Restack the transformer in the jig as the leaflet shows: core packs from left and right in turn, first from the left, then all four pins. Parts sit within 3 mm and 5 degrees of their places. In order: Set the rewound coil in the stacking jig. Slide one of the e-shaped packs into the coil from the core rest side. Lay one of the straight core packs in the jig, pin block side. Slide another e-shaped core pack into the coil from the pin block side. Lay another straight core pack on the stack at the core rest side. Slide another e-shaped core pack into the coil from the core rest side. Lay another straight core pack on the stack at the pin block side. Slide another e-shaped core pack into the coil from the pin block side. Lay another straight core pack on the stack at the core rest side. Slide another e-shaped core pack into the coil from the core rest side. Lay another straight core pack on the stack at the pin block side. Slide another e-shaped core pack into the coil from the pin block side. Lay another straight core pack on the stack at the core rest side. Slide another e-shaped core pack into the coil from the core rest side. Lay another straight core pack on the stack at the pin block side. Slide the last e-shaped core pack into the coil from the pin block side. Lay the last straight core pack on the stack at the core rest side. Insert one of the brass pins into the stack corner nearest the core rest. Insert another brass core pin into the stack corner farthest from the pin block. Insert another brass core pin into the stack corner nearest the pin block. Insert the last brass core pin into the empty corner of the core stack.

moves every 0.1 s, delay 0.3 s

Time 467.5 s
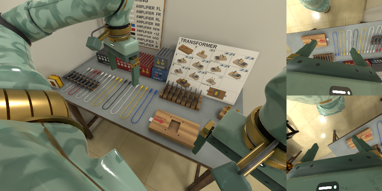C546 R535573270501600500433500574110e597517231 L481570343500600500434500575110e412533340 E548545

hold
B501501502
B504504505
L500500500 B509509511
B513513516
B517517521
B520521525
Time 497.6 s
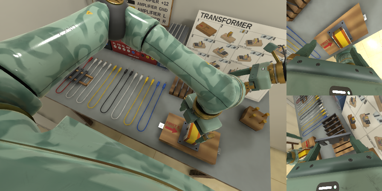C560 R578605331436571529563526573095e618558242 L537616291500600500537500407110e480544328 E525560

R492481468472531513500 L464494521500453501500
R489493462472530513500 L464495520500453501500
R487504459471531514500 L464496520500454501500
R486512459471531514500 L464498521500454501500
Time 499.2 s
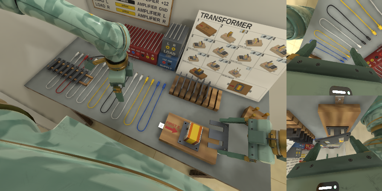C560 R562619279435570530469512406095e627554201 L475611327500600500497500600110e412525331 E525560

R497511500 L465505520501455501500
R499505500500500500500 L465506520501454501500
L465507520500454500500
R500499500 L466507520500455500500
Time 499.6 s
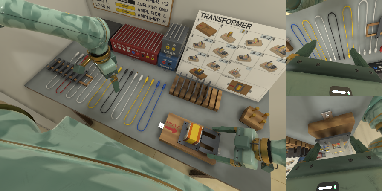C560 R559631278436571529458499409095e626559204 L458614337499600499428500569110e393533321 E525560

L466507521501455501500
L466508521501455501500
L466510520500455500500
L466511520500455500500
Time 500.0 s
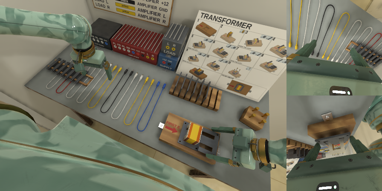C560 R559632278435570530458500409095e626559204 L443617346499600499400499506110e385535314 E525560

L466512520501455501500
L466515520501457501500
L468521518501465500500
L473526516501474500500
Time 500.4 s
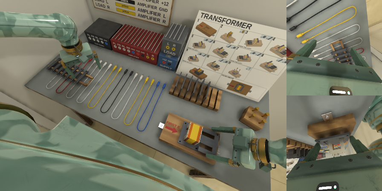C560 R559632278435570530458500409095e626559204 L428622355499600499419499441110e382537310 E525560

L482525511501485500500
L491521506500493500500
L497513502
L499506500
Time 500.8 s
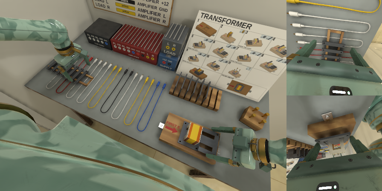C560 R559632278436570530458500409095e626559204 L417632361499600499449499414110e383539310 E525560

hold
hold
hold
hold
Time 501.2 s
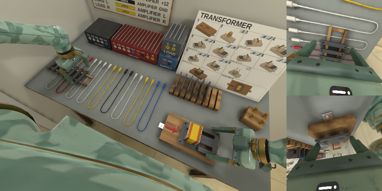C560 R559632278435570530458500409095e626559204 L415637362499600499452499412110e385540313 E525560

hold
R499500500 L500504499
R498501500 L500507499
R496503501 L500510499
R494503502 L500511498
R492502503 L499508499
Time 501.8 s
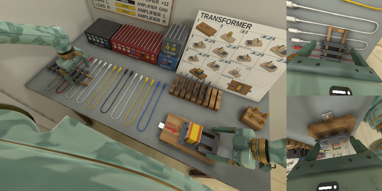C560 R559632278435570530458500409095e626560205 L415638362499600499452499412110e385541313 E525560

R489501504 L499504499
R483500507 L500502500
R480499509 L500501500500500500475
R480499509
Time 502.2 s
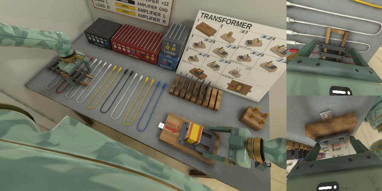C560 R556633279435570530458500409095e625562207 L415642362499600499452499413110e386542314 E525560

R483499507 L500499499
R489499504
R494500502
hold
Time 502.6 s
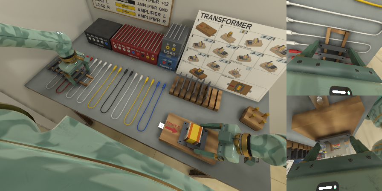C560 R549633283435570530458500409095e624565212 L415642362499600499452499413095e386542314 E525560

hold
hold
hold
hold
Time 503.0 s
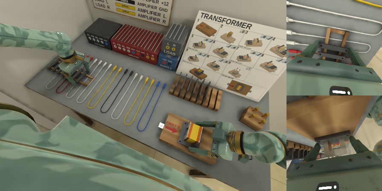C560 R545633284435570530458500409095e623566215 L415642362499600499452499412095e386542314 E525560

hold
hold
R501500499500500500515
hold
R500500500
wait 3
R502494499502499500500 L501495499
R504486498504496500500 L504490498500501500500
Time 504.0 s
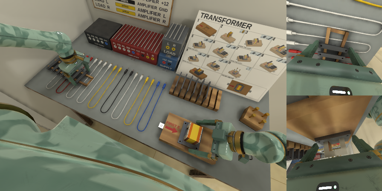C560 R546634284435570530458500409110e623566215 L415642362499600499452499412095e386542314 E525560

R505476500510490498500 L512484492500506500500
R507468503516484495500 L522481486500512500500
R507466507523478493500 L533481480500521500500
R507467512529473492500 L541484474500529500500
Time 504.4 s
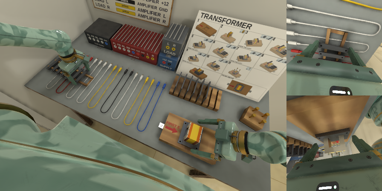C560 R547628284434569530465508407110e625563213 L418638360499600499448499414095e385541313 E525560

R510472517532471491500e504488502 L545487471500534500500
R512478520532471490500 L547489471500537499500
R514484524533472490500 L548491471499538499500
R515489526534473490500 L547493470499538500500
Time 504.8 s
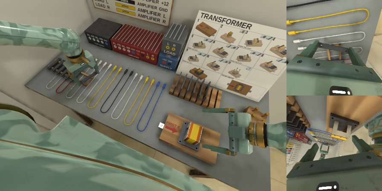C560 R550615288431565532498542409110e626559211 L432632352499600500423499436095e384540312 E525560

R517494527534473490500 L547494471500537500500
R517498528535473489500 L548494471500537500500
R517502528536475489500 L547494471499538500500
R517505528536476489500 L547495470499538499500e541500524
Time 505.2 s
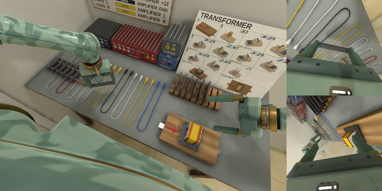C560 R557609300426559533542578455110e626558216 L455628338499600500400499496095e394540321 E525560

R517507527536476488500 L547496470500537499500e545500523
R517509526537476488500 L547496470500538500500e550502521
R517511526537477488500 L547497470499538500500e554502518
R516512525537478488500 L547497470499537499500
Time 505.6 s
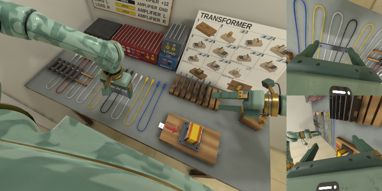C560 R565611312422553535561577518110e623565223 L476626325499600501414499551095e412540332 E525560

R515514525538479487500 L548497471500537499500
R514517524537481488500 L547498471500537500500
R512522521532484489500 L547500470500538500500
R509524517525488491500 L547501471500538499500
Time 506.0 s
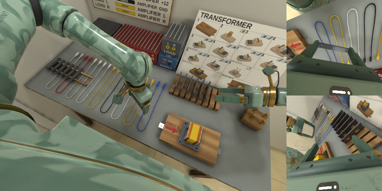C560 R572616324419546536556540573110e617571233 L497625312499600500456499590095e436541338 E525560

R503522512516492494500 L547502471500536499500
R499519507508496497500 L546504471500534499500
R499512503 L542510474500527499500
R500506501 L535515479500520499500
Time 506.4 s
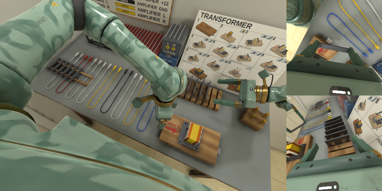C560 R575624331417542537543505590110e610576241 L515625301499600500505500600095e456543337 E525560

L523517486500511499500
L513516493500504499500
R499499500 L506511498
L502506500
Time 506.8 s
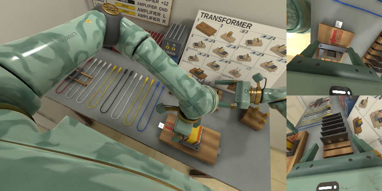C560 R575629332417542537541501591110e605578246 L532630290499600500542500591095e475550330 E525560

hold
L499500500
hold
hold
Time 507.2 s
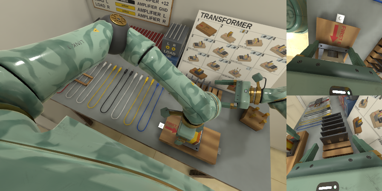C560 R575629332417542537541501591110e605578246 L535635289500600500543500590095e479554327 E525560

hold
R497502501 L500500499
R494505502 L501501499
R491508504 L502503499
R490509504 L503503498
R492507503 L503502498
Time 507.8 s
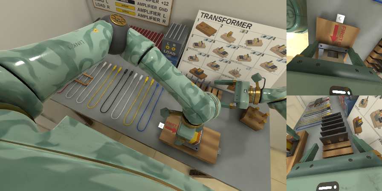C560 R574630333417542537541501591110e605578246 L535635289500600500543500590095e479554327 E525560

R495503502
hold
hold
R500500499500500500475
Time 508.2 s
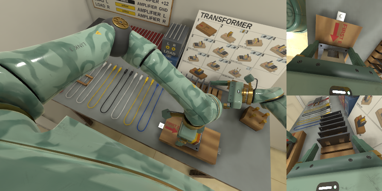C560 R570633334417542537541501591110e602580249 L536636289500600500543500590095e480555326 E525560

hold
hold
R499499500
hold
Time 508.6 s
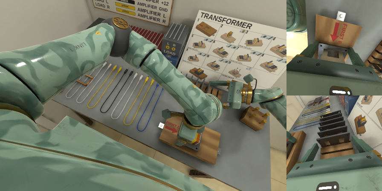C560 R570633334417542537541501591095e601580249 L536636289500600500543500590095e480555326 E525560

hold
hold
hold
R499498500
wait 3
L500500499501500500515
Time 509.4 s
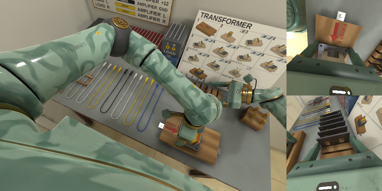C560 R570633334417542537541501591095e601580249 L536636289500600500543500590095e480555326 E525560

hold
L500499500500500500500
L499499500
hold
hold
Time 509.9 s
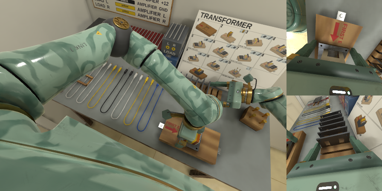C560 R570633334417542537541501591095e601580249 L536636289500600501543499590110e480555326 E525560

hold
R499495500 L497495501
R499490500 L493489503
R499480499 L483483509
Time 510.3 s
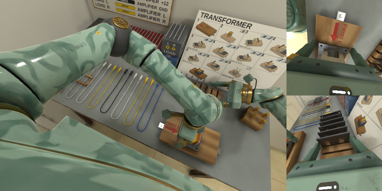C560 R570633334417542537541501591095e602580249 L536636289500600501543499590110e480555326 E525560

R499471499 L473481516
R497462498499500497500 L463484522
R495457496497500494500 L456488526
R490456490495500488500 L453491528500501501500
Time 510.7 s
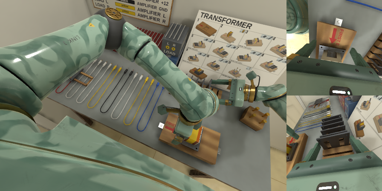C560 R570625334417542537541501591095e606577245 L529630293500600501543499590110e473550331 E525560

R484459485492500483500 L452494528e444494510
R476465480490499479500 L452495528500501501500
R469472476489499477500 L452496528
R465480472488500476500 L453497529
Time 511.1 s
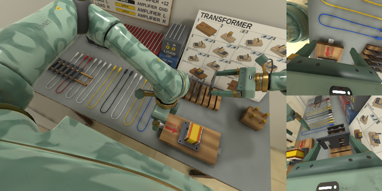C560 R567610332425556535542500591095e614569241 L512626303500600501544499590110e457546336 E525560

R464486470488500476500 L453498529500501500500
R463493469488499476500 L452498528
R462499468488499475500 L452498528
R463505468488500475500 L453498529501501501500
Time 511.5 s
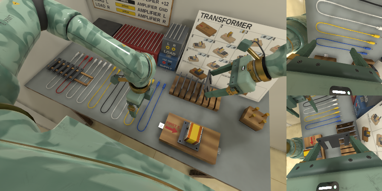C560 R554599321450583524542500591095e619552243 L492624316500600500545500590110e431544337 E525560

R465511469488500475500 L453499529
R467519470488500474500 L453500528
R471526473488500474500 L453500528
R477533477488500476500 L452501529500501500500
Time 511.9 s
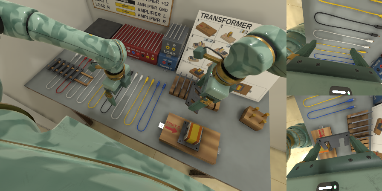C560 R537601306488599506542499591095e606537264 L468624330500600501546500589110e402541327 E525560

R483538481489500478500 L453501529
R490541486492500482500 L453501528
R496539490494500487500 L453502528501501501500
R501531493497500492500 L454503528
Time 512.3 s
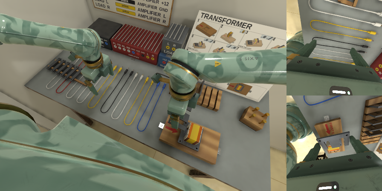C560 R528613296521597490542500591095e586536278 L450624341500600500547500588110e390541318 E525560

R503522496 L454503529
R503512498 L453505529
R502505498499500500500 L455508527501501501500
R501501499 L460512524
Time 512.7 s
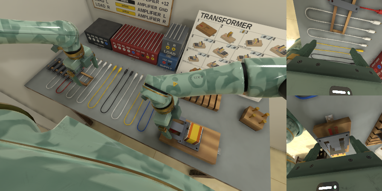C560 R526629292539591483542499591095e568545284 L430625353500600500548500588110e382540309 E525560

L467517521
L478519514
L489517507e506502507
L497511502e505500506
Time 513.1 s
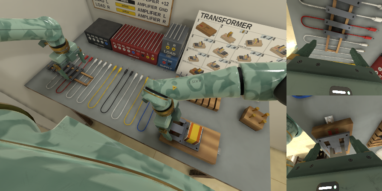C560 R527631292539591483542499591095e568547283 L409631365499600500548500588110e382541309 E525560

L500505500
L500502499500500500500
hold
hold
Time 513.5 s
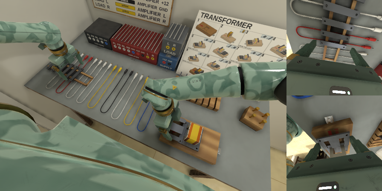C560 R527631292538591483542499591095e568547283 L406636367499600500548500588110e383542311 E525560

hold
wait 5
R501500499 L500503499
R502501499 L500507499
R504501498 L500510498
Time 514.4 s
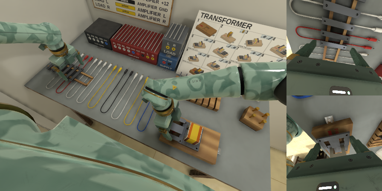C560 R527631292538591483542499591095e568547283 L406637367499600500548500588110e384542311 E525560

R506501497501500501500 L500510498
R508501496 L500508499
R511501494 L500504500500500499500
R517500492 L500502499
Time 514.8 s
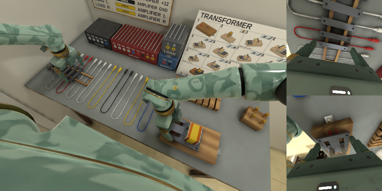C560 R528632292538591483542499591095e569547283 L406639367499600500548500588110e384543312 E525560

R520499490 L500500499500500500475
R520499490
R517500492
R511500495
